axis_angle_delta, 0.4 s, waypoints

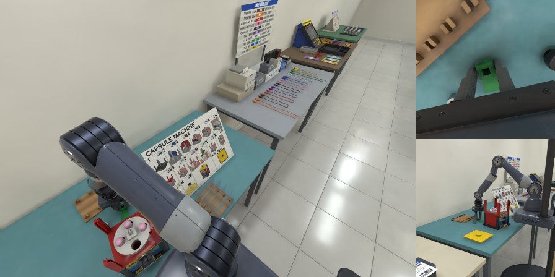R 526 100 778, -1 0 -100, -35 -94 0, 34. Base. Camera -4 92 1560, 47 -54 -70, -75 -66 0

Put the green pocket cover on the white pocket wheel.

position: 0.0 0.0 0.4; rotation: -0.61 0.79 0.09 0.1; gripper: 1.9
base: 0.0 0.0 0.0
